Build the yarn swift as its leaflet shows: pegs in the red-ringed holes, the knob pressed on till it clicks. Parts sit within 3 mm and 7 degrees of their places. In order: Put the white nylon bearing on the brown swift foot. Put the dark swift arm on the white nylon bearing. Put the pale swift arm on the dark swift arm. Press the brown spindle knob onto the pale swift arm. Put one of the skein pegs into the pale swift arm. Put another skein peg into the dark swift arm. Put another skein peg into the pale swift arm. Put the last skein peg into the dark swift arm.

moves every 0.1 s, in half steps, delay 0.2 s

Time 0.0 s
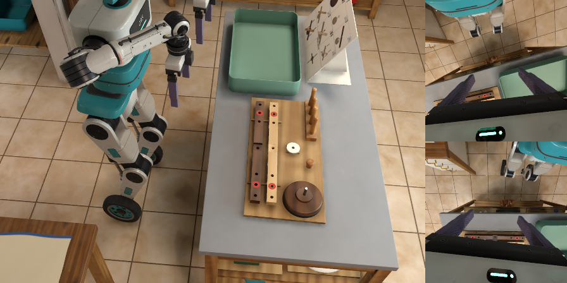C552 R478774515500600500522500597128e414713475 L496775594500600500522500598128e495724668

hold
B500500498
B500500492
B500500484
B500500476
B500500468
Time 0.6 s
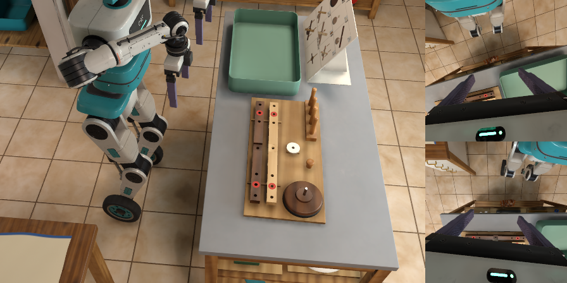C552 R476774514500600500524500597128e413713475 L496775593500600500524500597128e496724667

R498500499 B500500461
L501500498 B500500454
L499500497 B500500448
B500500442
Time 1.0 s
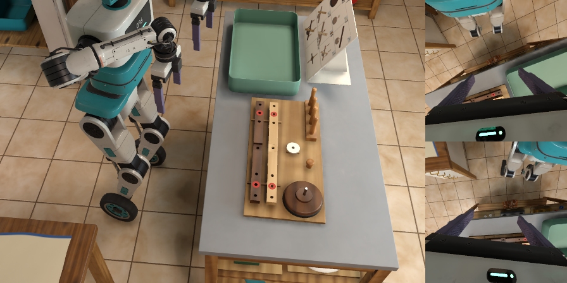C552 R467774507500600500534500594128e402713474 L495775583500600500534500594128e502724658

B500500437
R498500499 B500500432
B500500427
B500500424
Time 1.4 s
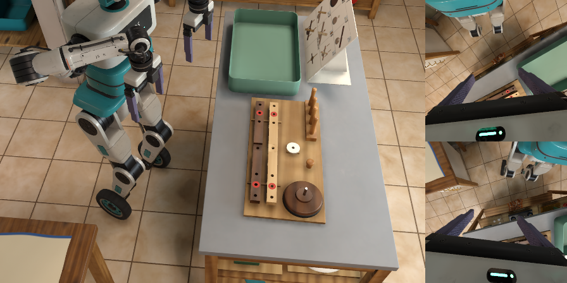C552 R450774496500600500551500586128e380714477 L491775566500600500551500586128e511724639

B500500422
B500500420
B500500419
B500500419
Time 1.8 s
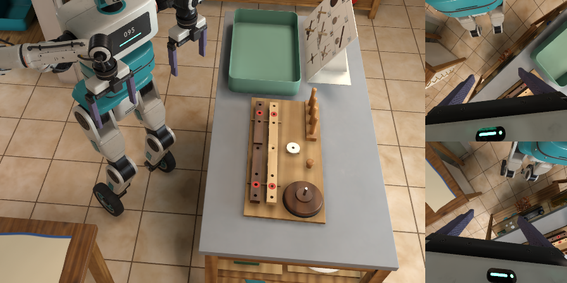C552 R425774488500600500570500572128e353714485 L482775546500600500570500572128e518724613

B500500419
B500500420
B500500422
B500500425
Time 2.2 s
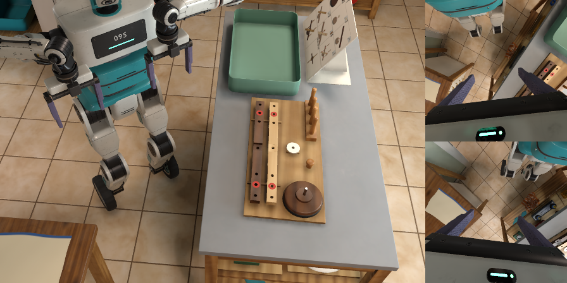C552 R397774486500600500585500552128e327714501 L467775528500600500585500552128e519724584

R500500500 B500500429
B500500434
B500500439
B500500444
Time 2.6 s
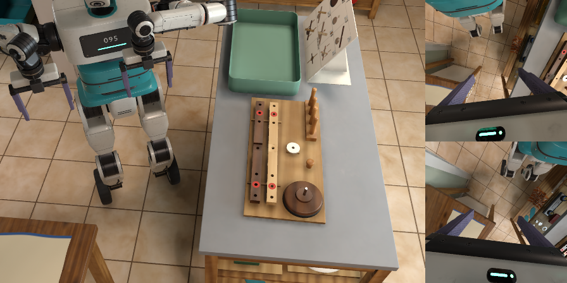C552 R372774490500600500595500531128e307714521 L450775515500600500595500532128e513724557

B500500450
B500500456
B500500463
R503500499 B500500471
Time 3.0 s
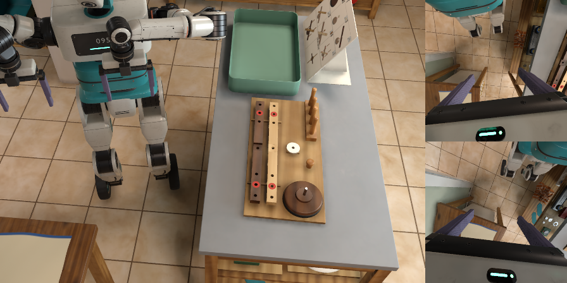C552 R355774497500600500599500515128e295714539 L436775509500600500599500516128e504724539

B500500479
L503500499 B500500487
B500500494
L502500501 B505500502
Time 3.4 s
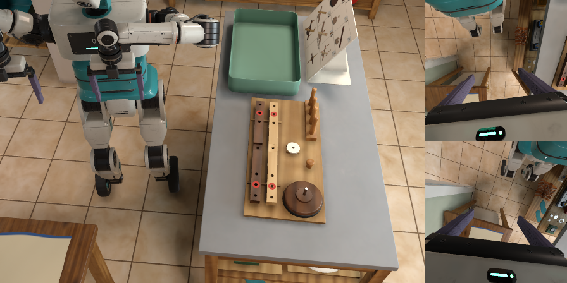C552 R347774501500600500600500507128e291714549 L428775506500600500600500507128e498724529

B515500511
B527500520
B537501527
R502502494 B546502533
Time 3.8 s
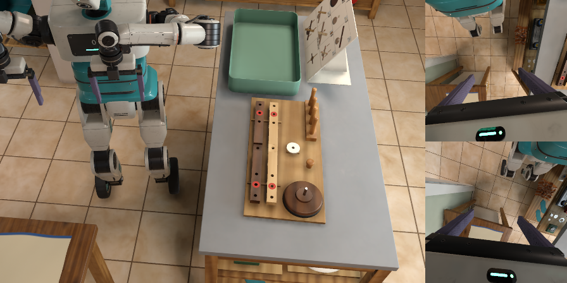C552 R349773497500600499600500509128e291713546 L430774503500600499600500509128e499724527

B554502539
L503500499 B559502544
B563503546
B565503547
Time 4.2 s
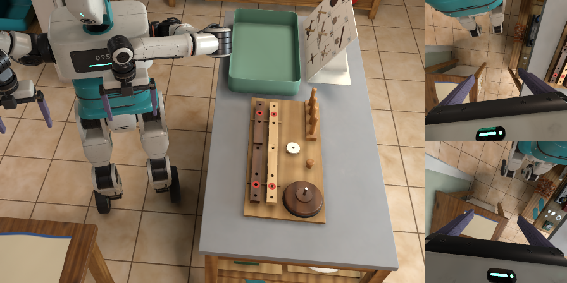C552 R363774470500600500598500520128e299713516 L443774485500600500598500520128e508724518

B564503547
R502500501 B561503546
B557502542
B551502537
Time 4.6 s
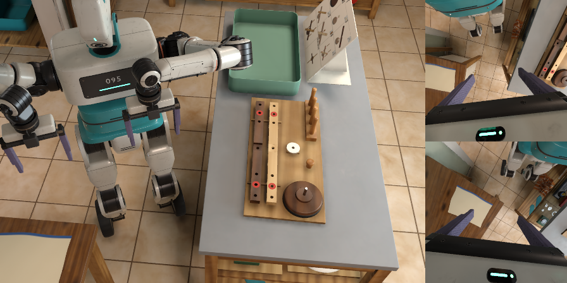C552 R386774436500600500594500534128e316713473 L463775464500600500594500534128e522724506

B543501532
L499500502 B534501525
B523500518
R497498503 B512500509
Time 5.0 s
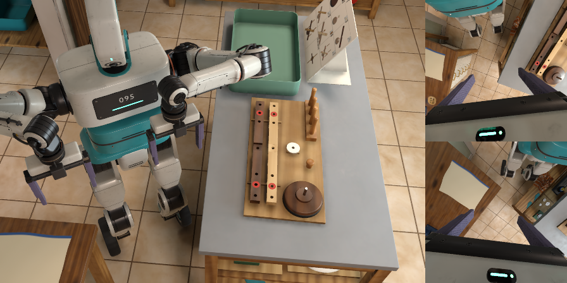C552 R407774414500600500590500544128e334713441 L480775450500600500590500544128e535724497

L497498503
hold
hold
hold
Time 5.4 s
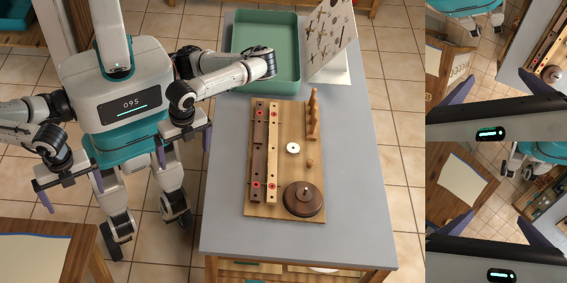C552 R411774410500600500589500546128e340713432 L483775447500600500589500546128e539724495

hold
L514510509500494500460
L531520521500486500460
L552532533500476500460
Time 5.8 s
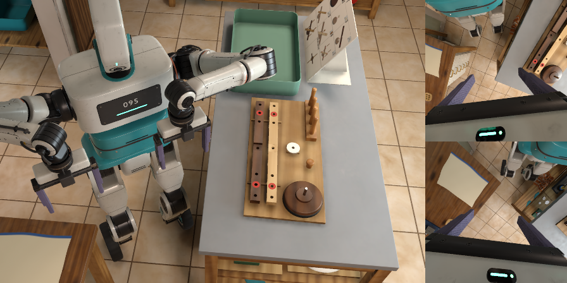C552 R411774410500600500589500546128e339713433 L483775447500600500589500546128e538724495

L566542540500470500500
L575548547500468500460
L576548550502466501476e546534580
L576548550502466501500e539534582
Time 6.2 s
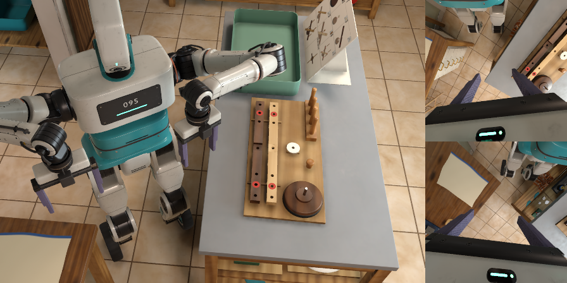C552 R411774410500600500589500546128e339713432 L496783455500600499578501563081e547729505

L577548548501466498500e533538581
L577550548501464498500e527542581
L577548548502464501500e520544583
L577548548502466501500
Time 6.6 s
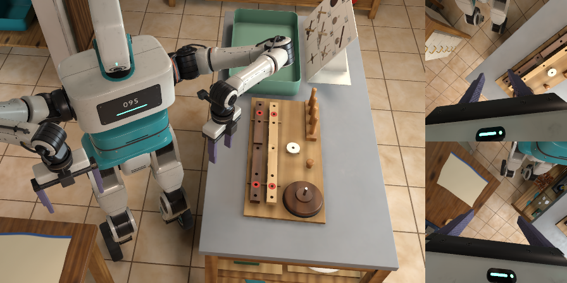C552 R411774410500600500589500546128e339713432 L513794466500600499559501581068e556738523

L576548550501466498500
L576548550501466498500
L577550548501466498500
L578548549501466498500
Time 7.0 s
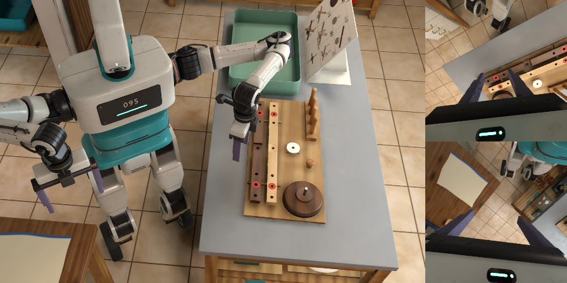C552 R411774410500600500589500546128e339714432 L532806478499600500532501595068e560751547

L577548548501466498500
L577548548501466498500
L577548548501466498500
L577548548500466500500
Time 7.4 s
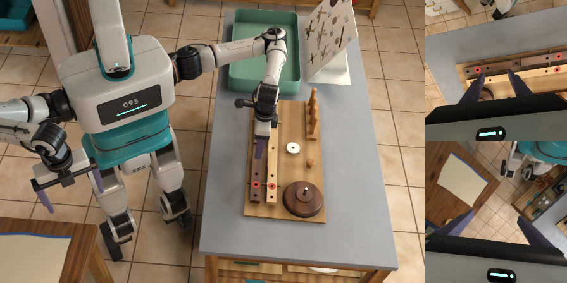C552 R411774410500600500589500546128e339714432 L547816487500600500509500600068e558758559

L577550548500464500500
L578550550501464498500
L577548548501466498500
L571548544501468498500
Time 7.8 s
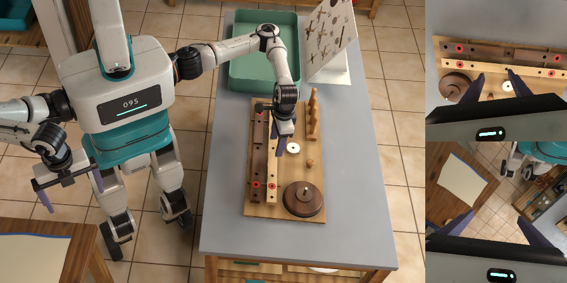C552 R411774410500600500589500546128e339714432 L564827498499600500482500598068e553763571

L566548542501470498500e491510514
L550540532501476498500
L531528519501484498500
L514514509501492498500
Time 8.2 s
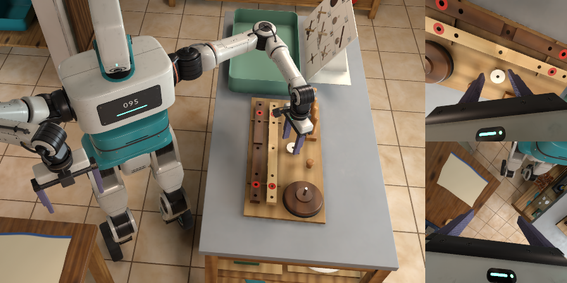C552 R411774410500600500589500546128e339714433 L579837507499600500459500591068e550764576

L506504502
hold
hold
hold
hold
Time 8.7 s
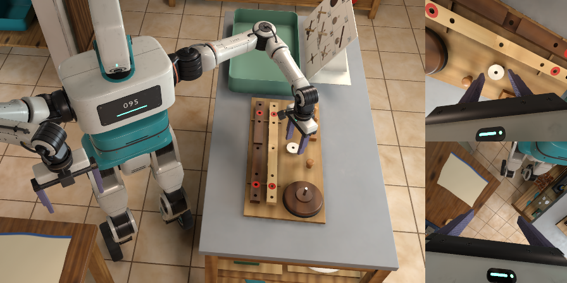C552 R411774410500600500589500546128e339714433 L582840509500600500455500589068e550765576

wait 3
L498512499
L496522499
L496522499
L498516499
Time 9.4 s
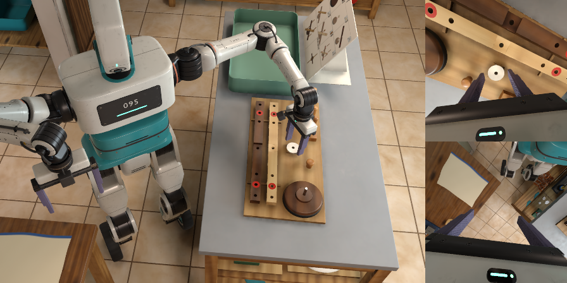C552 R411774410500600500589500546128e339714433 L582842509500600500455500589068e550765576

hold
hold
L500500500499500502460
L500500500499500502460
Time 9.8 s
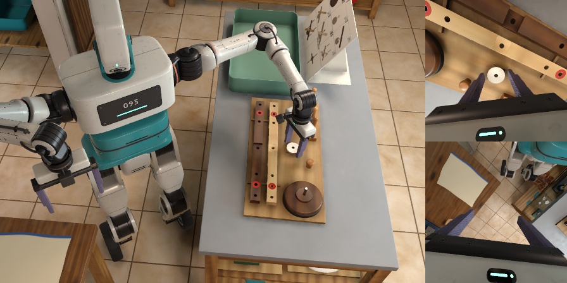C552 R411774410500600500589500546128e339714433 L582845509500600500455500589068e550765576

L500500500500500500460
hold
L500500500500500500460
L500500500500498500490
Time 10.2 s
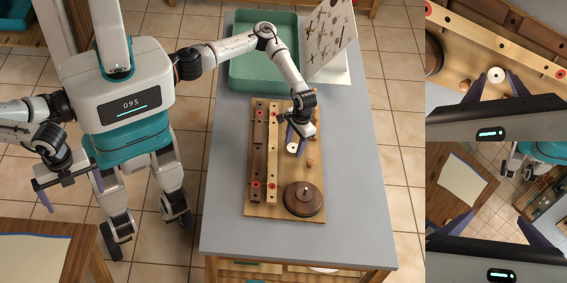C552 R411774410500600500589500546128e339714433 L582845509500600500455500589059e550765576

L501500498500496500490
L501500498500496500490
hold
L488502498499494504490
L492500499497494501490
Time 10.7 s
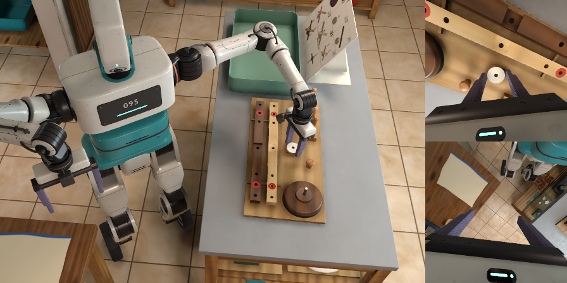C552 R411774410500600500589500546128e339714433 L583844509501600500457500590054e550765576

L492500499499496504490
L490500499499496504490
hold
hold
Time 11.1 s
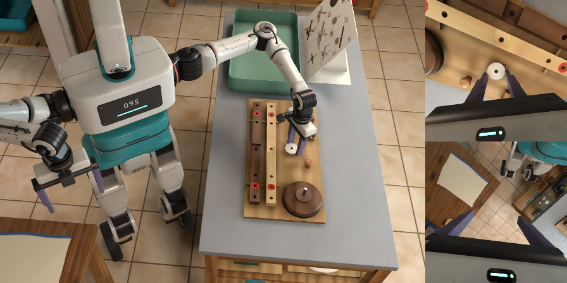C552 R411774410500600500589500546128e340714433 L583844509501600500456501590050e550765576

L488484492501490504490
L488468481500486506490
L496462452499480504490
L502468429499472502490
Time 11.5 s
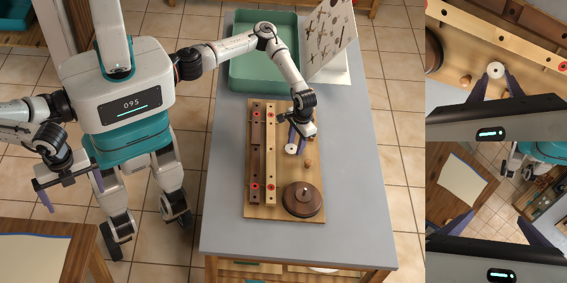C552 R411774410500600500589500546128e340714433 L583843509501600500454500589046e550765576

L504470415499468502490e533478429
Re499494497 L504470408499468502500e531470422
L503470406500468500500
L505468406499468497500
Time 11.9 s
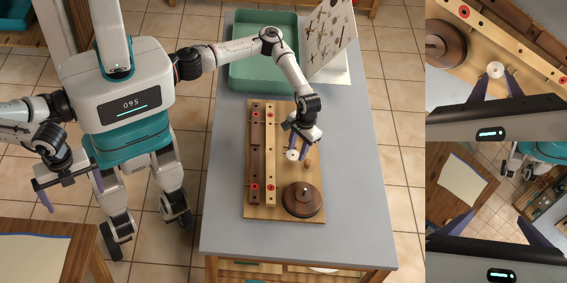C552 R411773410500600500589500546128e339713433 L582836495499600500438499579046e556762565

L503470408498470499500
L503470408498470499500
L503472412500470500500e502474414
L502476420500472500500
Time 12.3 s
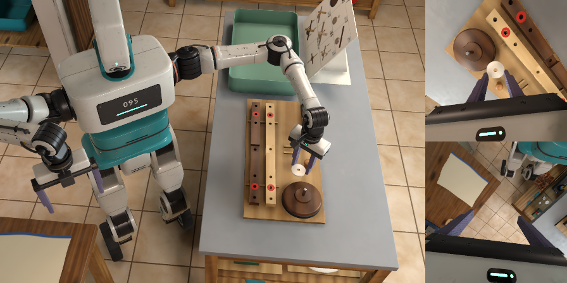C552 R411774410500600500589500546128e339713432 L583829474499600500421499561046e561756546

L504486440498480499500
L503500461498486499500
L502504482
L500502494
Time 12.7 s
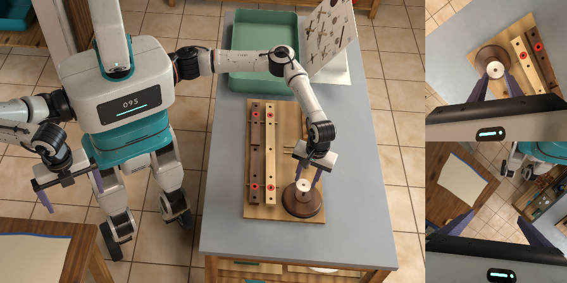C552 R411774410500600500589500546128e339713432 L583824457498600500410499544046e560752528

hold
hold
hold
hold
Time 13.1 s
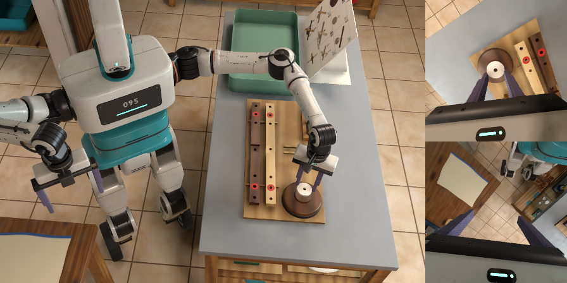C552 R411774410500600500589500546128e339713432 L583825454499600499409499542046e560752526

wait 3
L506500508501500498500
L511498517501500496500
hold
hold
L500502500
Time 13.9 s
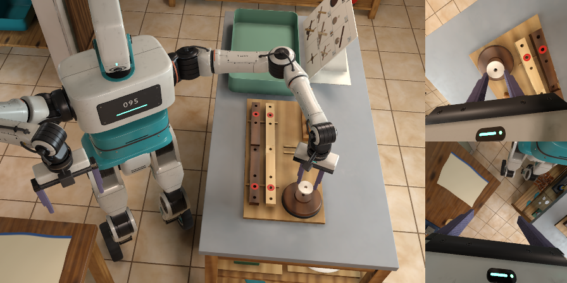C552 R411774410500600500589500546128e339713432 L585824457500600499409501541046e560752528

hold
hold
hold
hold
hold
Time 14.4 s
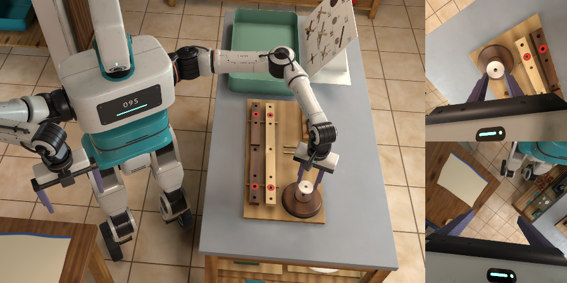C552 R411774410500600500589500546128e339713432 L585825457500600500409500542046e560752528

hold
L500504500
L501508498
L501508498
L500506500
L500508500
L500512500
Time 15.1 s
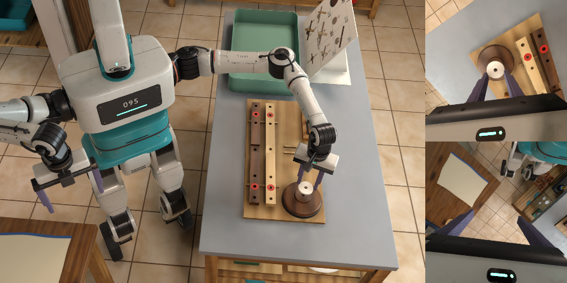C552 R411774410500600500589500546128e339713432 L585826456500600500409500541046e560753528

L500516500
L500522500
L500528500
L500532500
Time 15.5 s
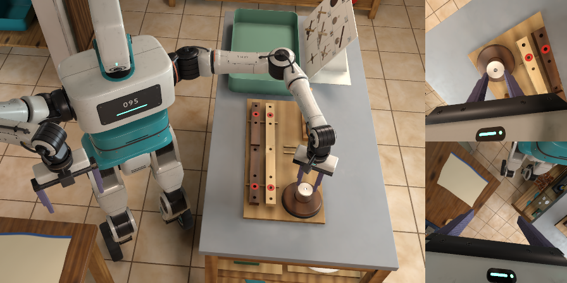C552 R411774410500600500589500546128e339713432 L585828456500600500409500541046e560754527

L500526500
L500516500
L500510500
L500508500
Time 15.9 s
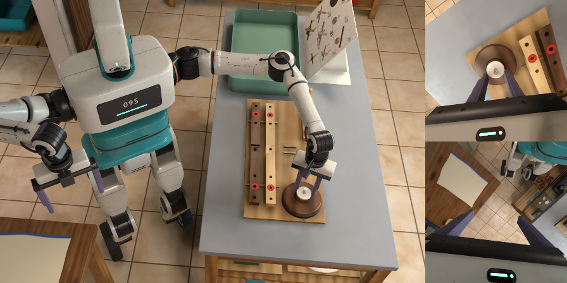C552 R411774410500600500589500546128e339713432 L585835456500600500409500541046e561756527

L500506500
hold
hold
hold
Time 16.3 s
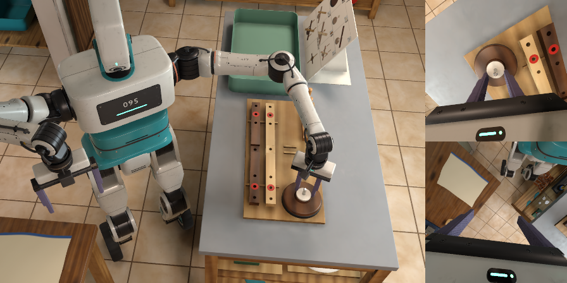C552 R411774410500600500589500546128e339713432 L585836456501600500409501541046e561756527

hold
L500502500502500501516
hold
hold
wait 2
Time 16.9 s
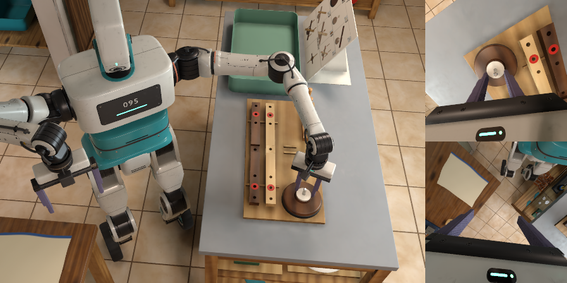C552 R411774410500600500589500546128e339713432 L585836456500600500409500541053e560756526

hold
L496492505
L491478514498498499500
L480474533498494499491
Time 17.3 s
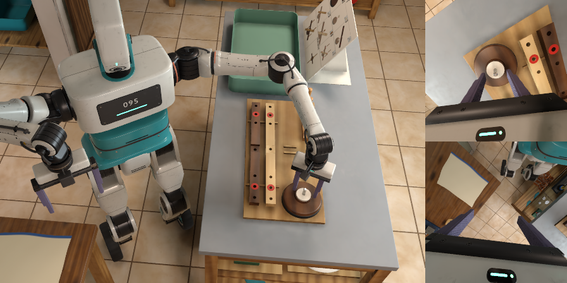C552 R411774410500600500589500546128e339713432 L585836457500600501409500542062e560757526

L464482560499490502500
L454490577501488503500
L449496586502488501500
L446498589502488501500
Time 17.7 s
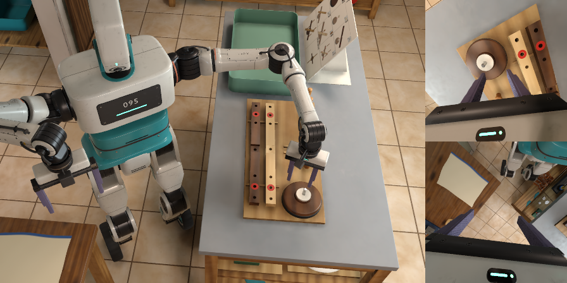C552 R411774410500600500589500546128e339713432 L579832466500600499407501536062e561756537

L446498589501486503500
L445498591501486503500
L445500591502488501500
L446500589502488501500
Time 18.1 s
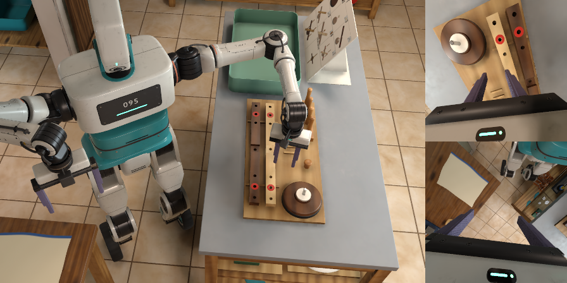C552 R411774410500600500589500546128e339713432 L568831486501600499404501527053e558759558

L448500590501486503500e449534586
L448502588501486503500e443536584
L450512582501488503500e438534574
L460522566503490503500e446526557
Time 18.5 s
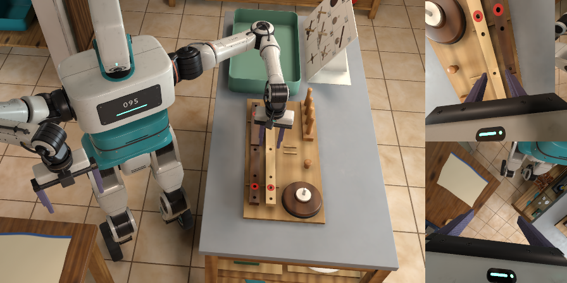C552 R411774410500600500589500546128e339714432 L556831505501600499402501517053e549766578

L476530538502492501500
L490528518502496501500
L498514506
hold
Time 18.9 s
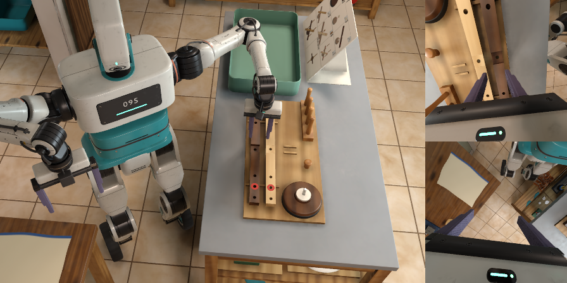C552 R411774410500600500589500546128e339713432 L549836517501600499401501510053e537771591

hold
hold
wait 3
L490510492500496500500
L481520487500494500500
